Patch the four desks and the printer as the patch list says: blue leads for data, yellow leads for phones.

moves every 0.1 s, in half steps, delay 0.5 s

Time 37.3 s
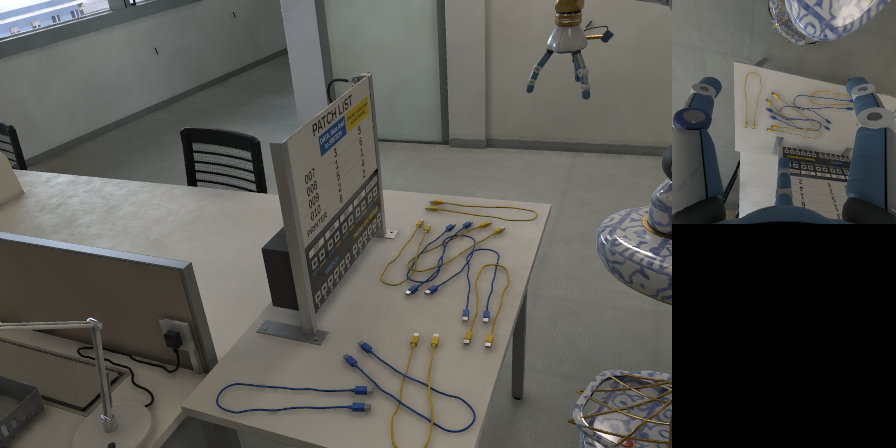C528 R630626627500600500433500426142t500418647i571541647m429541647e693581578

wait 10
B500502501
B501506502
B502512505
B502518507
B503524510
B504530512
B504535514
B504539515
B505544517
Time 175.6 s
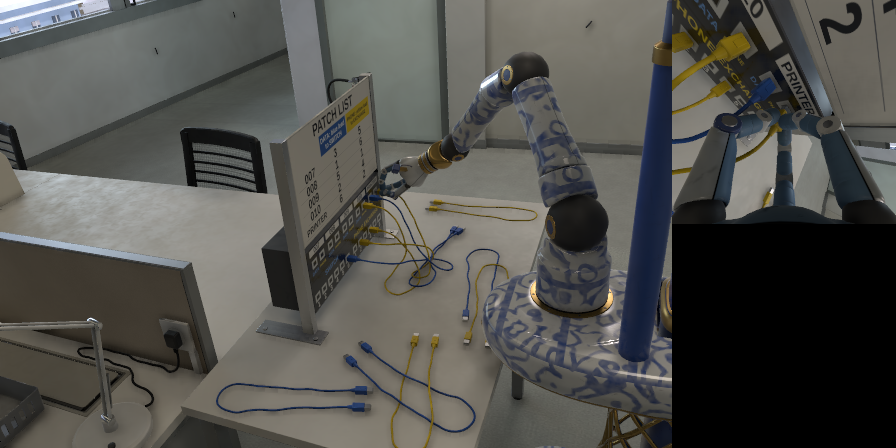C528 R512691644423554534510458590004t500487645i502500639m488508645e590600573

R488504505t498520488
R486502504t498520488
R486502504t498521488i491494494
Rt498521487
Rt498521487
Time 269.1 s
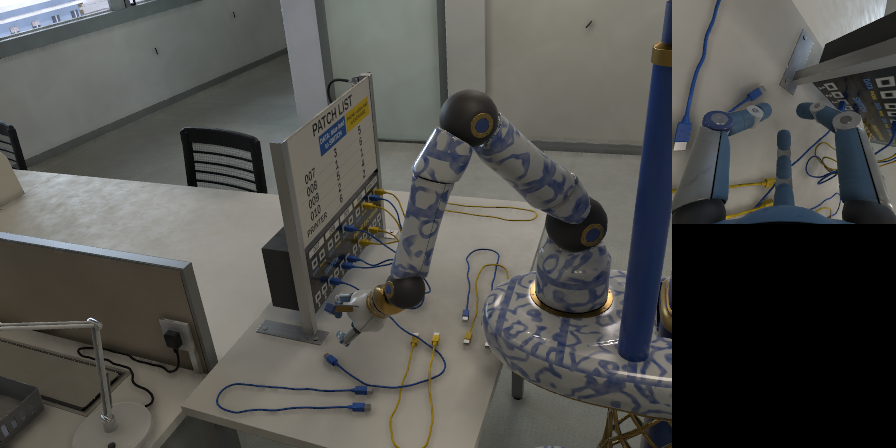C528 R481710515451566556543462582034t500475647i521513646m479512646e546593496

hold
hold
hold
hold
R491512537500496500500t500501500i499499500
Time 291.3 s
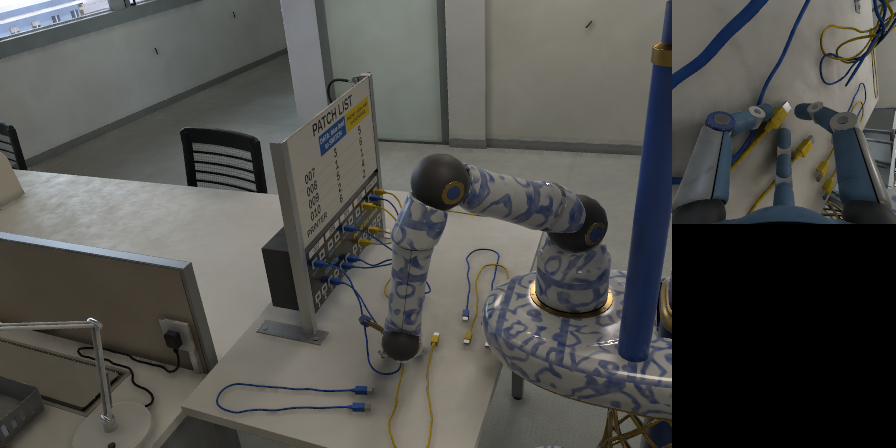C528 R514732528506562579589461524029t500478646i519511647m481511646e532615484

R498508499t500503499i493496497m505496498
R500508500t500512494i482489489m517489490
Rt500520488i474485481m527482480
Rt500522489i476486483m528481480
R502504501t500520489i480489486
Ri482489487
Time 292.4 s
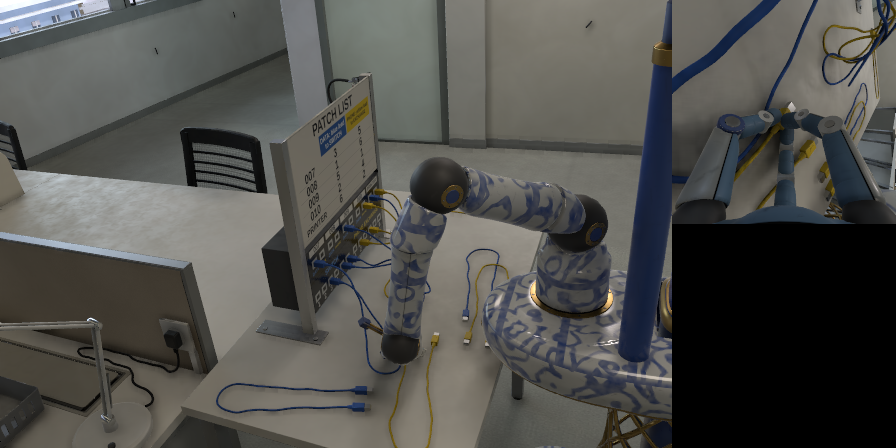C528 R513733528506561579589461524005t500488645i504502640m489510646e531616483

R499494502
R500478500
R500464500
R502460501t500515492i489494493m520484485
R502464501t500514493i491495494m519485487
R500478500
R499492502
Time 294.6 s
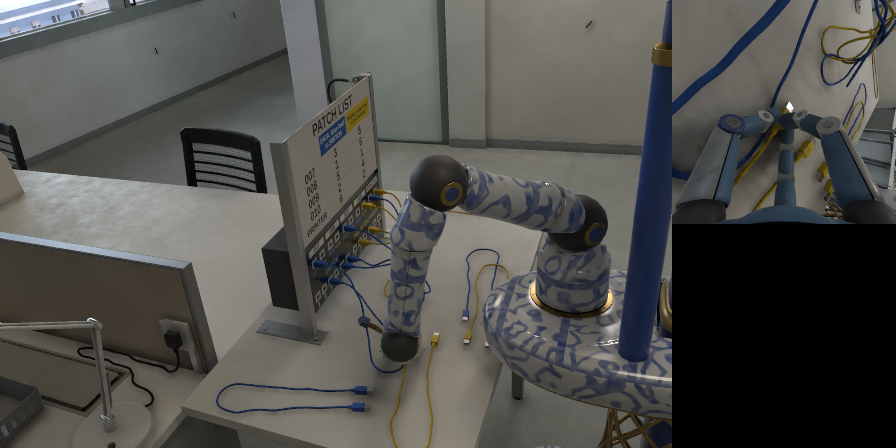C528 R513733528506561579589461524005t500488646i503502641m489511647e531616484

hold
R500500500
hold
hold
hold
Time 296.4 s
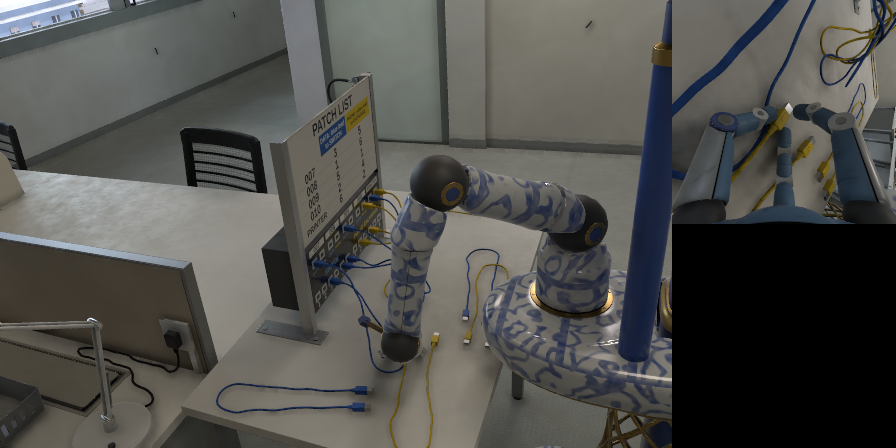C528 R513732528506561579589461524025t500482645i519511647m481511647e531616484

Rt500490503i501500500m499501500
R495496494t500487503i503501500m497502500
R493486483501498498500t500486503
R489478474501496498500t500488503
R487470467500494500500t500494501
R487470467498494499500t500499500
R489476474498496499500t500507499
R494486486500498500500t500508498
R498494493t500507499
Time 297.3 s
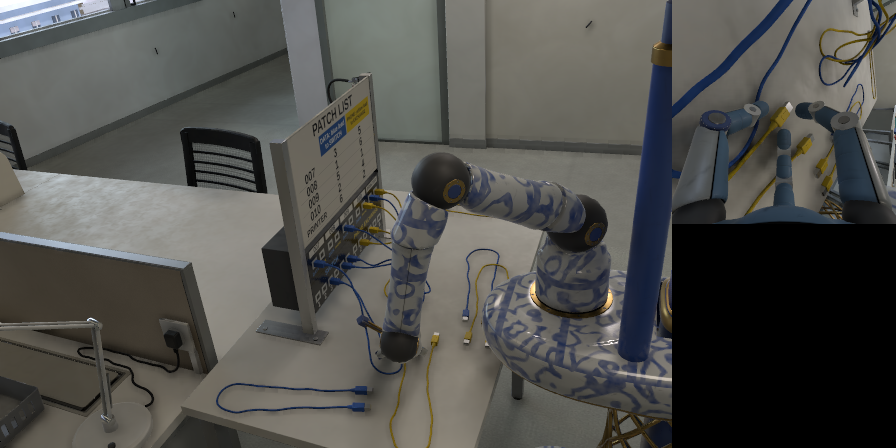C528 R512730526505561579588460525037t500469648i521512647m479512647e532614484

Rt500504499
hold
Rt500502500i499500500m501499500
R507508519t500502500
R521520548
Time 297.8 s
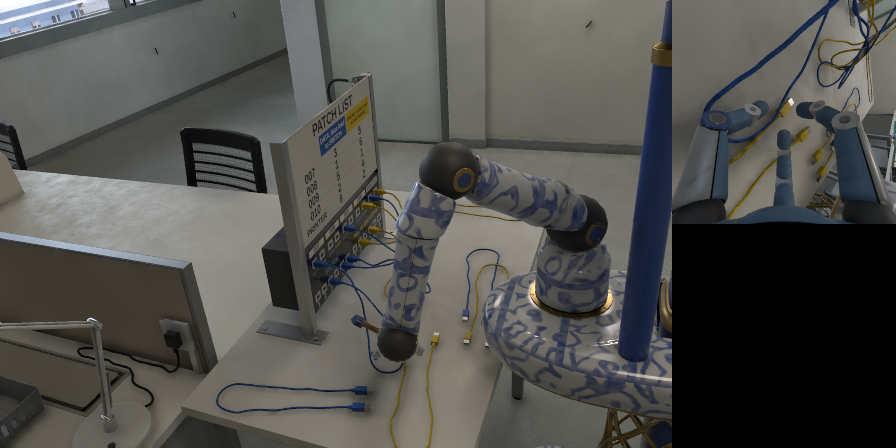C528 R510724519502562579587460528036t500472647i522512647m478513647e535610483

R524528551
R516532530
R507528511
R501520504
R499512502
hold
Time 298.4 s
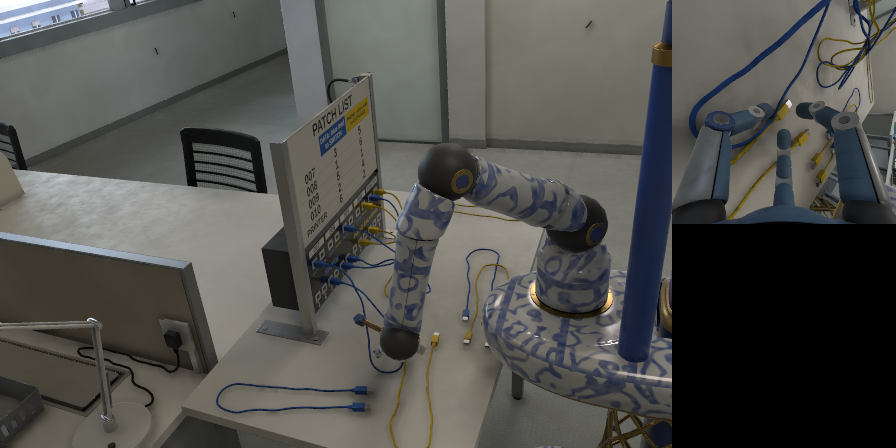C528 R512727524502561579587460528032t500476647i521512647m479512647e534611484

Rt500497501
R502504501
Rt500498501i499499500m499498500
Rt500504501i494496500m504496500
R504504501t500510501i489494500m509493500
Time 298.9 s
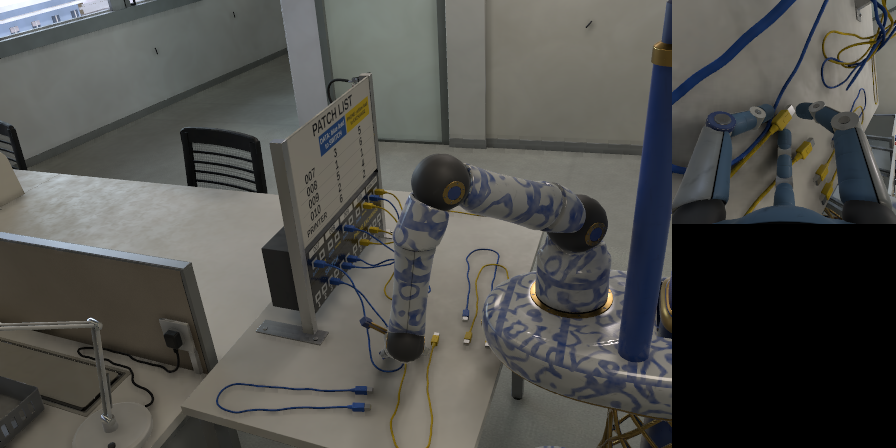C528 R513732528502561579587461528030t500479646i521512647m481512647e532615483

R504504501t500501500i497499499m501498500
R502504501t500510495i486492492m514491493
Rt500519490i476486484m525484484
R500504500t500525487i472484480m530481479
Ri479488485m525481481
R500504500t500521488
Ri483489487m526481479
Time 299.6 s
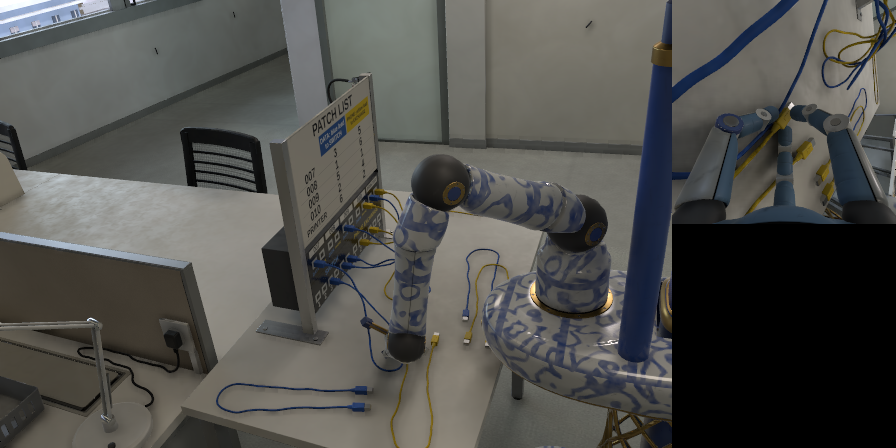C528 R514733528502561579587461528018t500485647i514508647m485511647e532615483

hold
hold
hold
R500498500
R500490500
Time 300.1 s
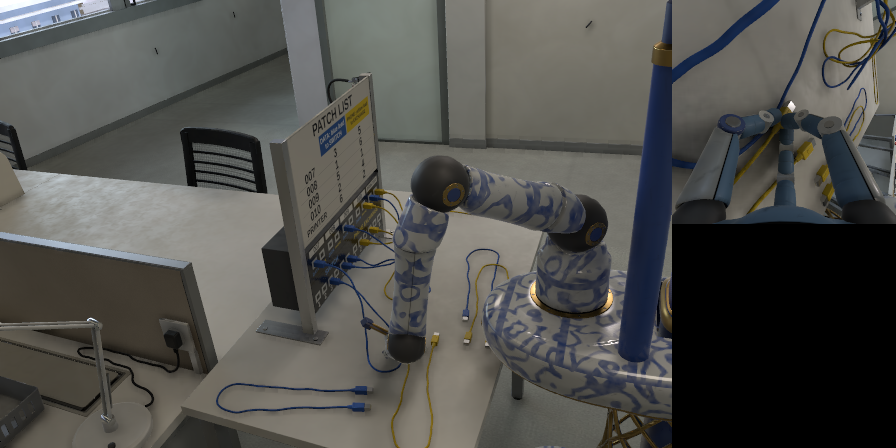C528 R514733528502561579587460528005t500488645i503503641m489510646e531616483

R500476500
R500464500
R500460500t500516491i490494493m521484485
R500464500t500514492i491495494m519485487
R500478500
hold
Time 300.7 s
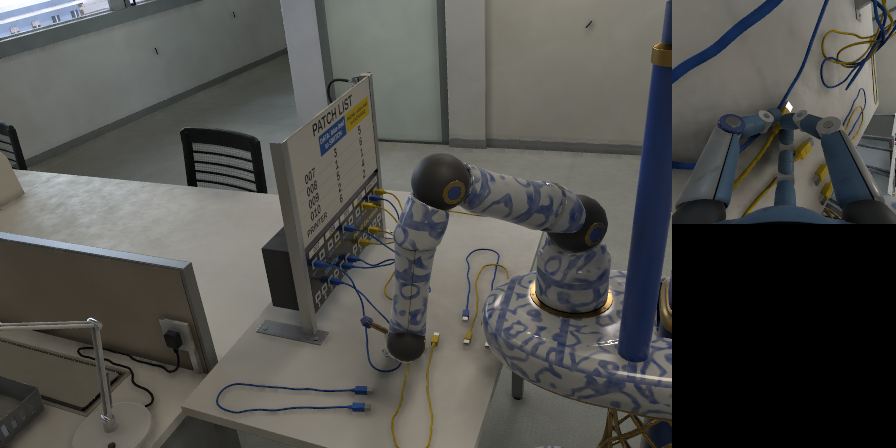C528 R514732528502561579587460528004t500488645i502502640m489510646e532615483

hold
hold
R501484498
R501466498498498499500
R503450511492494500500
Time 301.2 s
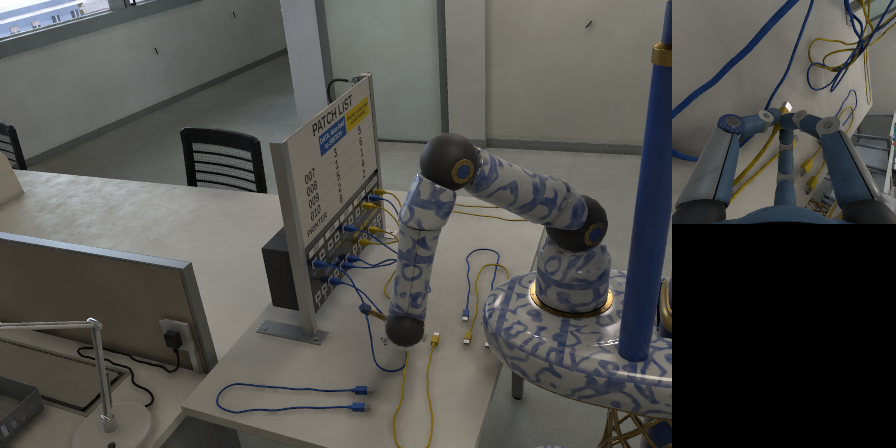C528 R514724528502562579587461528004t500488646i502502641m488510646e536607486

R503440532485488500500
R505444566483482501500
R510456593484478499500
R510462605482474497500
R510464607482470497500t500516491i490494493m521484485
R509466609488468498500
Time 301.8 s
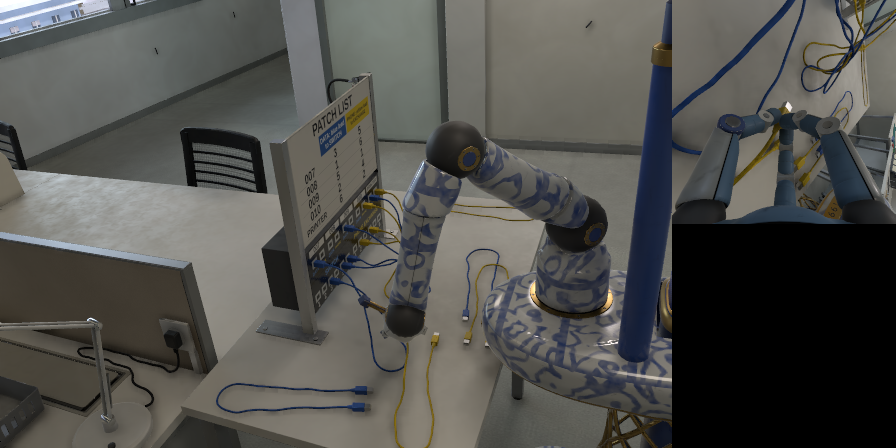C528 R514717529501564577587461531004t500488646i502502641m488510646e540601489

R508466611494466500500t500518490i487492491m523483483
R507466609502462501500t500520488i485491488m526482480
R509466609508460502500t500521487i484491487m527481479
R511472603511460505500
R511476595514460508500i484491487
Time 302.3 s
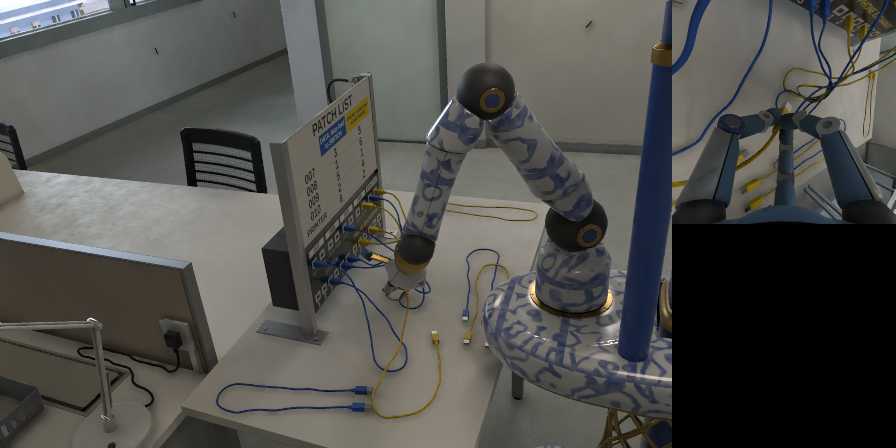C528 R515706552487576564576467555004t500488646i502502641m488510646e557584507

R505484587516458511500
R492502575517454513500
R481520563514450517500
R473532542511450518500e508544613
R470536522511458520500
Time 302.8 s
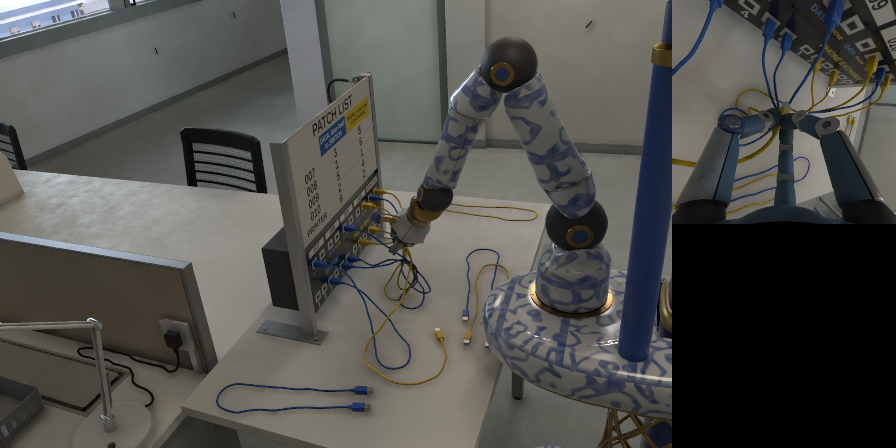C528 R517698581465575556553466578004t500488646i502501641m489510646e570579522

R467538511510474522500
R465538506508488521500
R467536507509496519500
R473532506509500517500
R477530508508500515500t500515492i490494494m520485486
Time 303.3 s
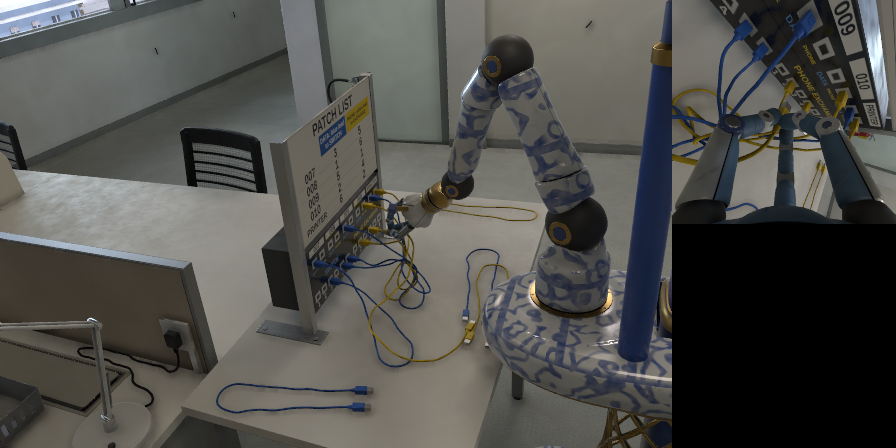C528 R514699599436563544521460589004t500488646i502501641m489510646e574585546

R477528506507500512500t500516491i490494493m521485485
R481522507503500509500t500518490i487492491m523483483
R486516504503500505500t500521488i485491488m526481480
Rt500522487i484490487m527481479
Ri484490486m527481478
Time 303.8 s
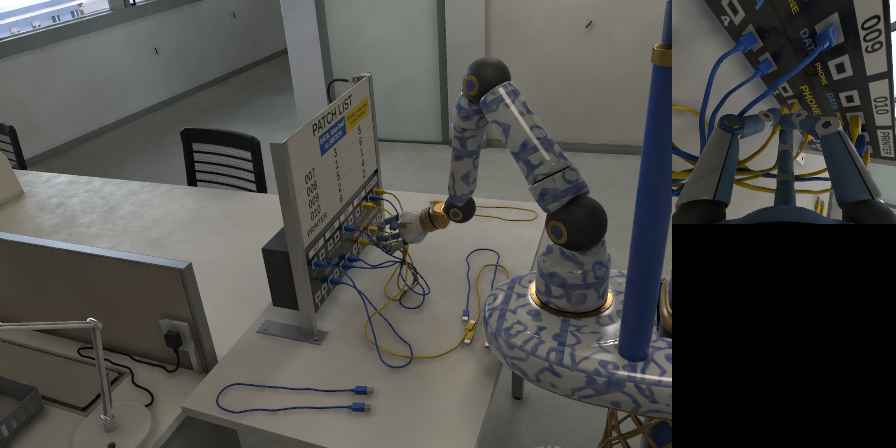C528 R506708601422547540518455588004t500488646i502501641m489510646e567599563

hold
hold
R489504501
R481506501499500502500
R480504502
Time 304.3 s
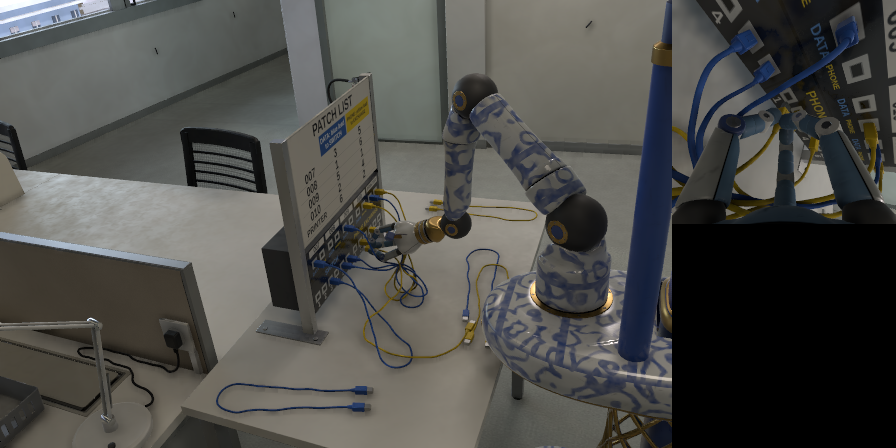C528 R502713603419541542521454586004t500488646i502501641m489510646e563607569

R486500504
R490498505
R490500505t500517491i489494492m521484485
R490500505t500515491i491494493m520485486
R491498503t500516491i490494493m521484485
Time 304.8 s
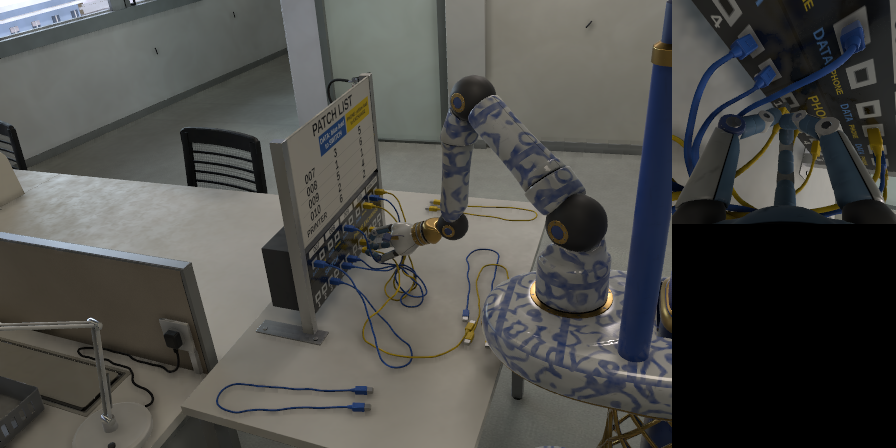C528 R499714602418540541521455586003t500488646i502501641m489510646e562608569

Rt500519489i487492490m524483482
Rt500521487i485491488m527481479
Rt500522487i484490487m528481478
hold
hold
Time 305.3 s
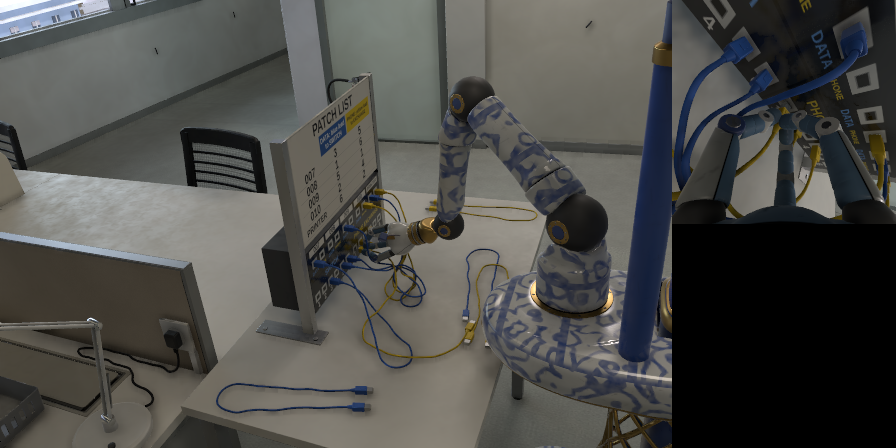C528 R497714603418540541521455586004t500488646i502501641m488510647e561609569

R493500504497500503500
R493500504492500506500
R493500504490500505500
R493500504490500505500
R493500504490500505500
R493500504493500504500
hold
R493500504499500502500
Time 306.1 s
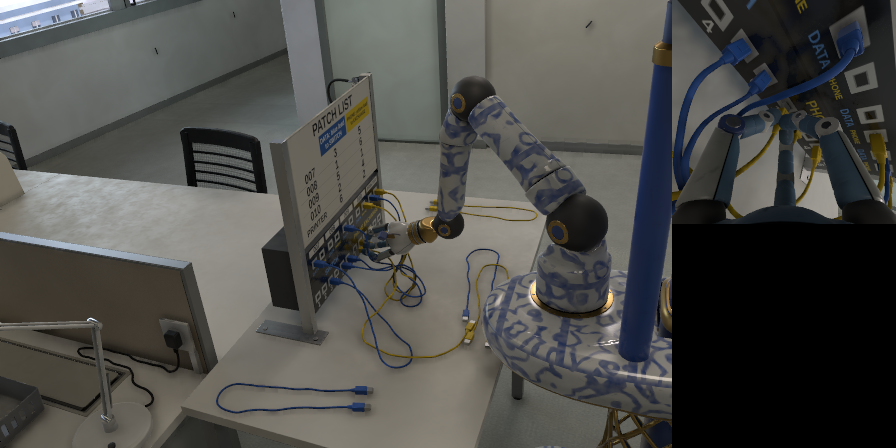C528 R497714604418540540522457588003t500488646i501501640m489510646e562609569

hold
hold
R491500502509500497500
R490500499519500491500
R490500499524502490500
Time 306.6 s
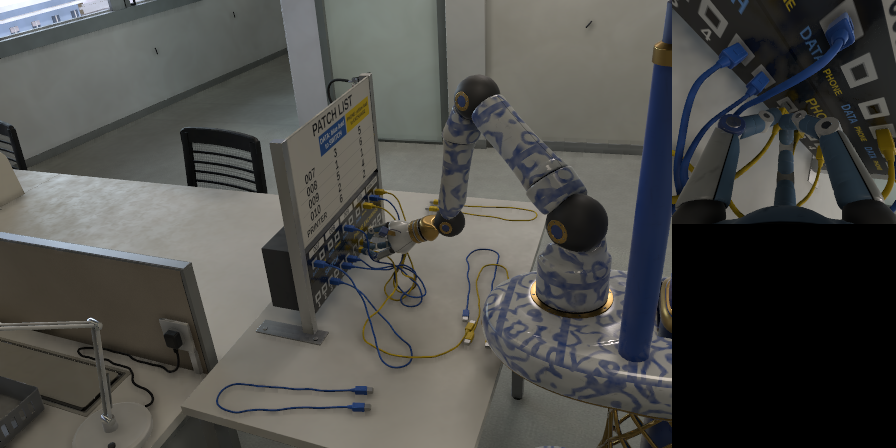C528 R497714604417541537523465591003t500488646i501501640m489510646e565609571

R490500499521502492500
R491502502519500491500
R491502502517500493500
R491502502511500497500
hold
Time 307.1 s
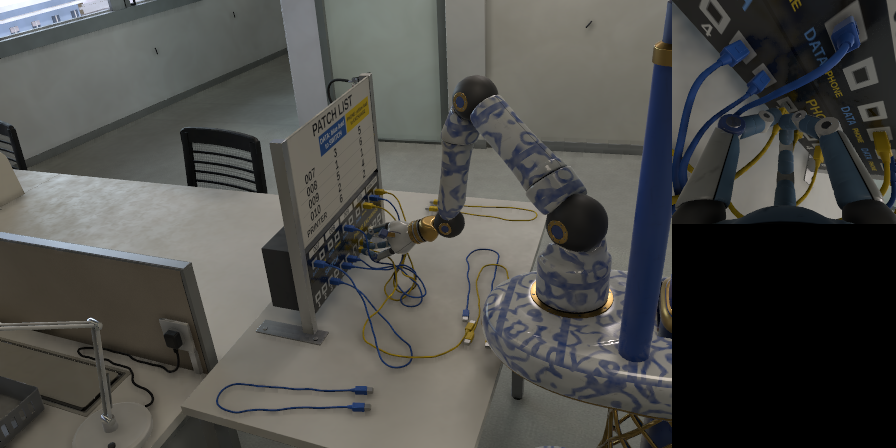C528 R497714604418541540522458588003t500488646i501501640m489510646e563609569

hold
R493502504497500503500
R493502504493500504500
R493502504490500505500
R493500504490500505500
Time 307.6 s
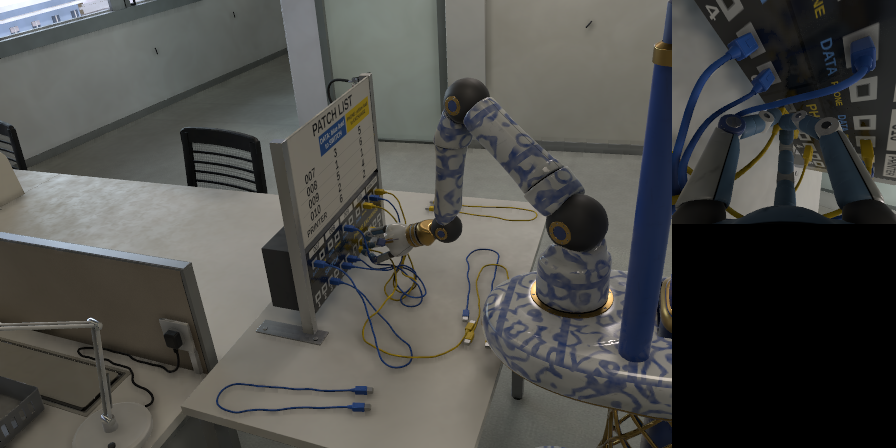C528 R497714603421540546519444581003t500488646i501501640m489510646e558609566

R493500504492500506500
R492500506494500505500
R493500504497500503500
hold
hold
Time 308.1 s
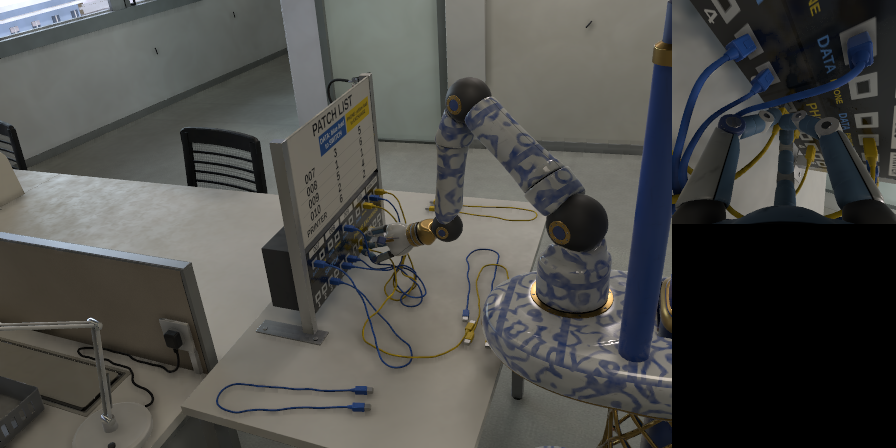C528 R497714603420540544521449583003t500488646i501501640m489510646e560609567

R498500501
R502500499
R507500498
R509500497500500500500t500519489i486492489m525482481
R509500497t500515491i491494493m520485486
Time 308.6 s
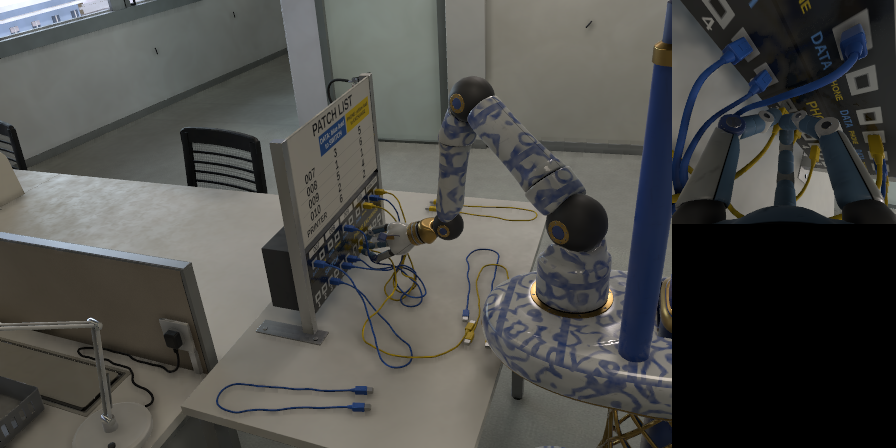C528 R497714603419540542522454586003t500488646i501501640m489510646e561609568

R507502496t500516491i490494492m521484485
Rt500519489i487492490m524482482
R502500501t500521488i485491488m526481480
Rt500522487i484490486m527480478
hold
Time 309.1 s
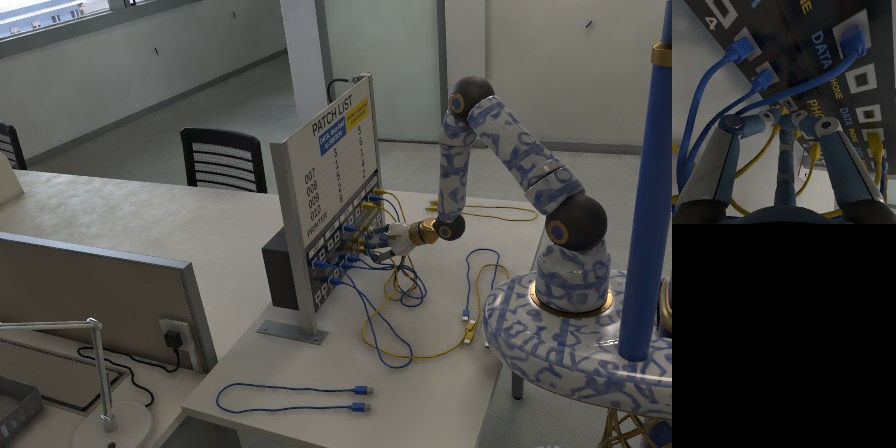C528 R498714603419540542522454586003t500488646i501501641m489510646e562608569

hold
R499500502500500500500
R498498501498500499500
R495498503
R493500504
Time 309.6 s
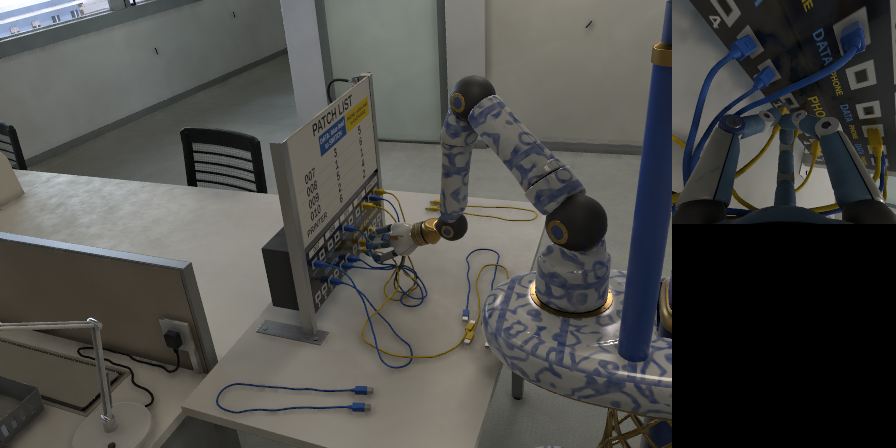C528 R499714602419540542522454586003t500488646i501501641m489510646e562608569

R490500505t500517491i489493492m521484485
R488500505t500515491i491494493m520485486
R491500503
R493500504t500516491
Rt500517491i489494493m521484485
Rt500519489i487492490m524482482
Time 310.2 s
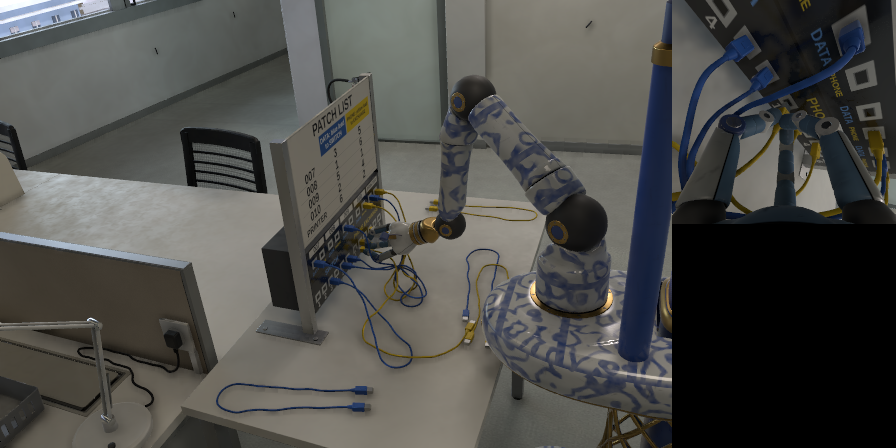C528 R498714603419541542522455587003t500488646i501501641m489510646e562608569

R496500501t500521488i485491488m526481480
Rt500522486i484490486m528480478
hold
R491500503
R486500506
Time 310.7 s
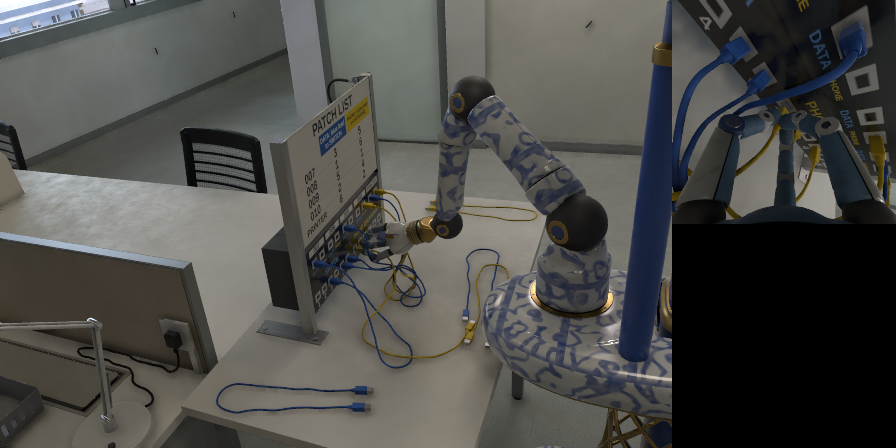C528 R497714604419541542522455587004t500488646i501501641m489510647e562608569

R486500506
R488500505
hold
R488500505
hold
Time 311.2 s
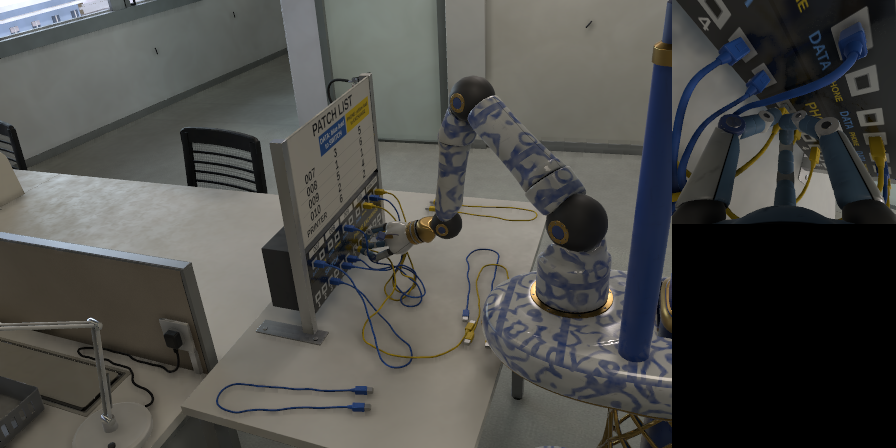C528 R496714604419541542522455587003t500488646i501501640m489510646e562608568

R486500504
hold
hold
hold
R491502503t500519489i487492490m525482481
R495502503t500509494i498498498m514489490
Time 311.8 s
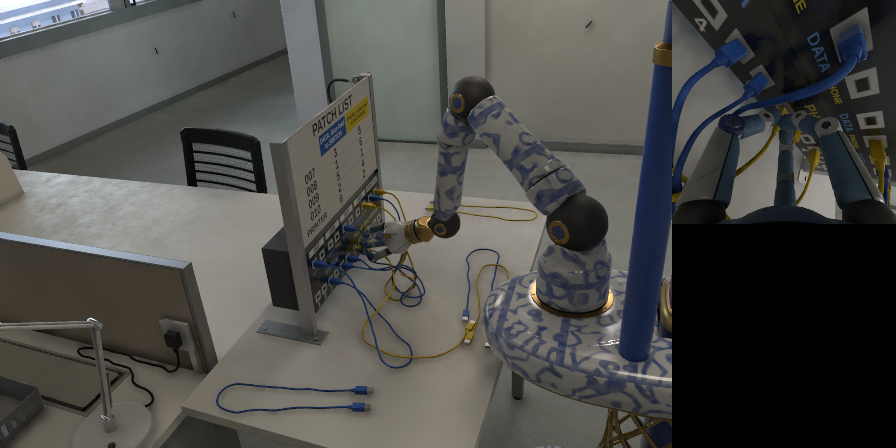C528 R496714605419541542522455587003t500488646i501501640m489510646e561609568

R498500501t500497500i511506505m500497498
R500500500t500493501i515509506m495500500
R505500497t500493501i517510507m494499500
R514500494499498498500t500494501i509505504m495500501
R519502493499494496500i503502501m496500501
R518502495498494493500m497500501
R511504497498494491500m499500500
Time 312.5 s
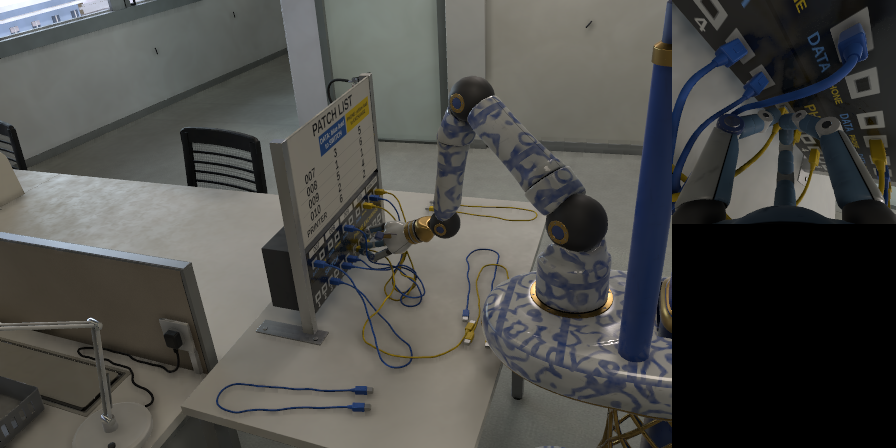C528 R496714605419541542522455587005t500487646i502501641m488510646e561609568

R504504499500494494500m501500500
Rt500501500
hold
hold
Rt500505500i496497500m505498500
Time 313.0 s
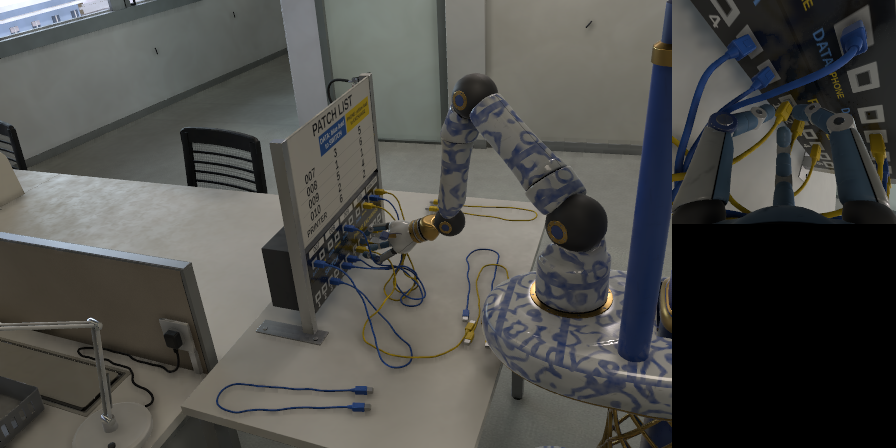C528 R499714603419544539518455588024t500479647i517510647m482509647e563607568

Rt500505500
Rt500505500i496497500m505498500
Rt500505500i495497500m505497500
Rt500505498i494497497m506496497
Rt500502500i498499500m502499500
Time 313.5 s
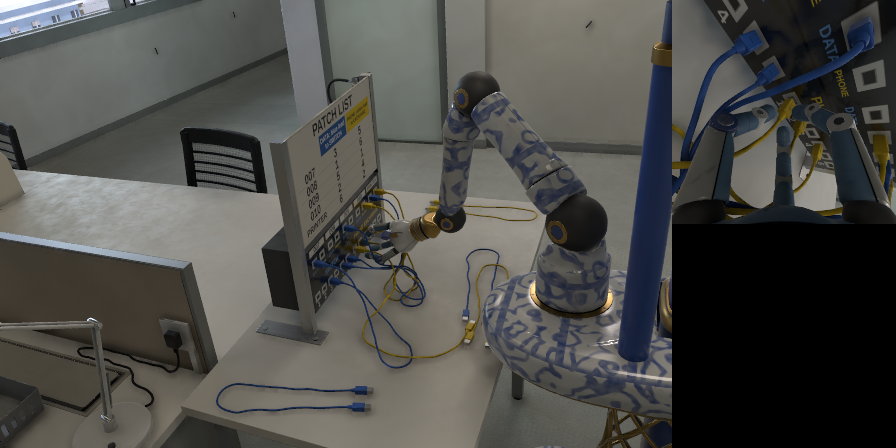C528 R499715603419546537514455588023t500480647i516510647m483509647e564606568

Rt500504498i495497497m505497497
Rt500508496i491495495m510494494
Rt500511494i487492492m514492491
Ri491495494m512492492
R498500499t500506497i495497497m509495495
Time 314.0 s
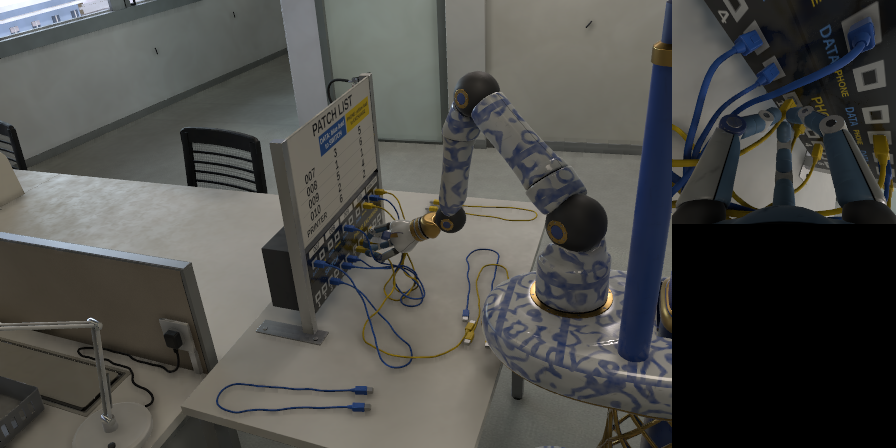C528 R499715603419546537514455588006t500488646i509505646m491505646e564606568

R498500501t500503499i499500500m505497498
R495500503
R493500504
R488500505t500505497i498499499m507496496
R486500506t500506497i497498498
R486500506t500507497i496498498m509495495
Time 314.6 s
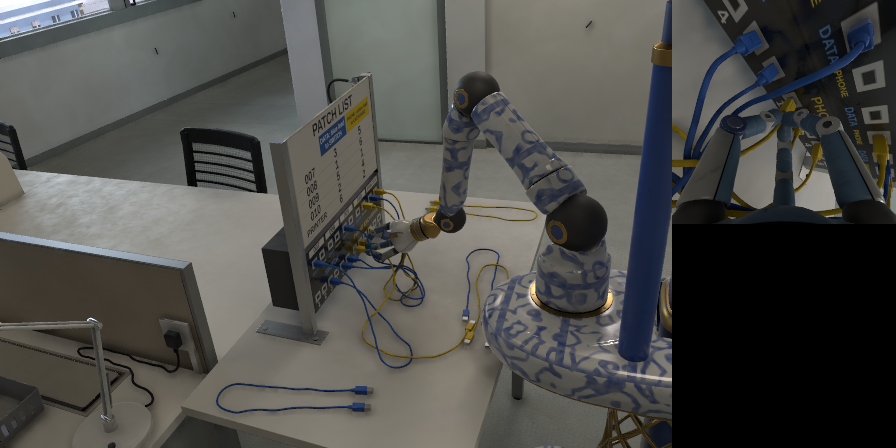C528 R499715603419546537514455588000t500490645i504502643m492505645e564606568

R486500506t500508497i495497498m510494495
R484500506500500500500t500509496i495497497m511494494
R481500507t500505498i499500500m506497497
hold
Ri501501501
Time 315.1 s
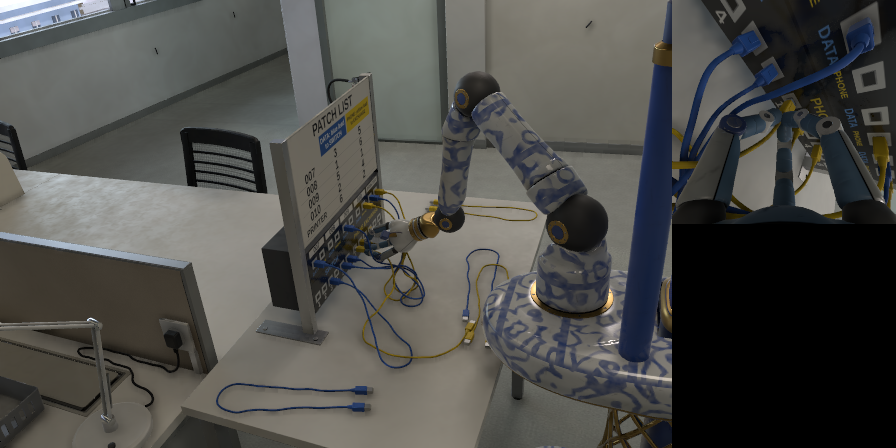C528 R499715603419546537514455588001t500489646i504502643m492505645e564606568

hold
hold
hold
R484500506
R481500507
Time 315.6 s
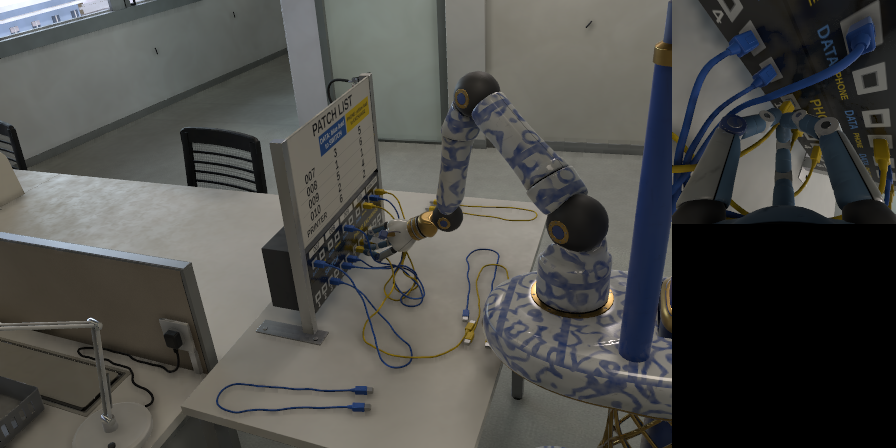C528 R498715604420547537514455588000t500489646i502501642m490505646e564606568

hold
R479500506
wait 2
R479500508
R477500508
R476500510
R474500509
hold
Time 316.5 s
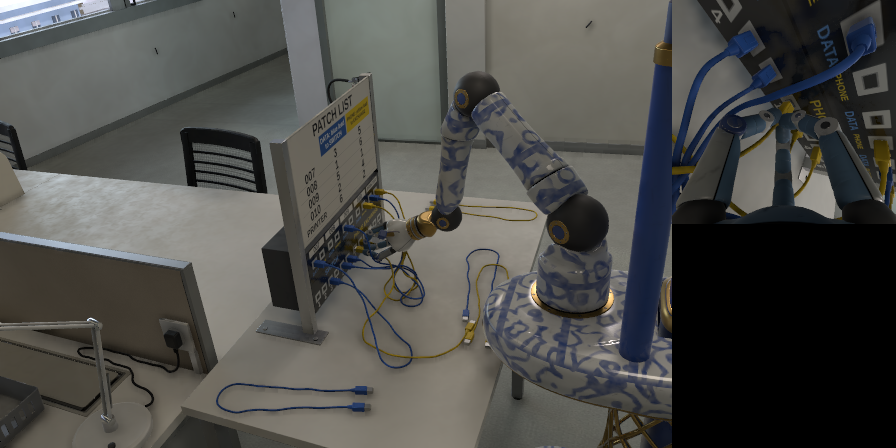C528 R498715604420548537514455588001t500489646i501501641m489504646e563606568

Ri502501502
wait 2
R489502503t500503498i504502502m507498497
R494502500t500496500i510506504m500502499
R498502499t500489500i518510505m492506500
R501502498t500487501i520511505m489507501
R502502499t500490501i521512506m488507501
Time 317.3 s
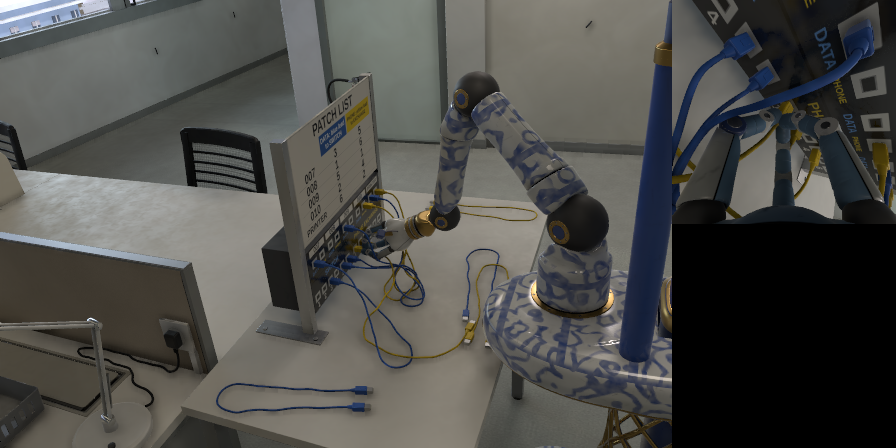C528 R497714604420547537514455588001t500489646i501501641m489505646e563606567

R507500498i510505502m490506501
R516490496499500498500i503502501m492505501
R523480492496500493500m493504501
R533464487494500486500m495503501
R544450486492500479500i499499500
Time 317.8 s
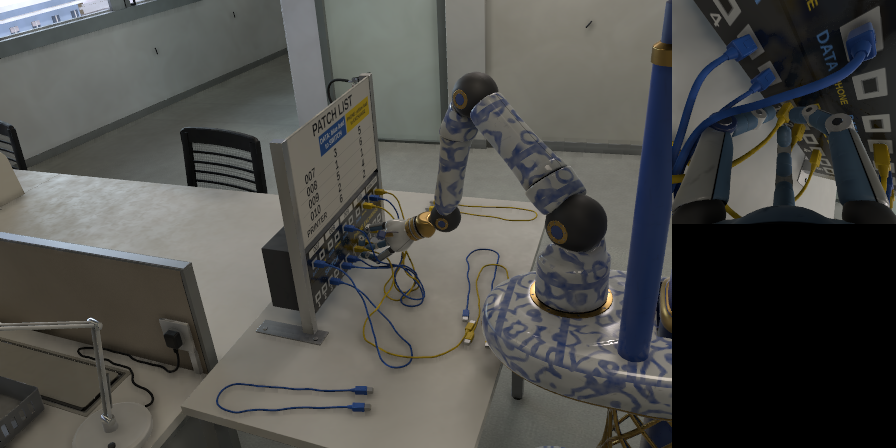C528 R497715604419547536514455588024t500478646i516510645m483510646e563606568

R556436479489500476500m501500501
R564430473489502476500m504498500
R558438461494510473500
R540456451500520471500
R509478448505524476500
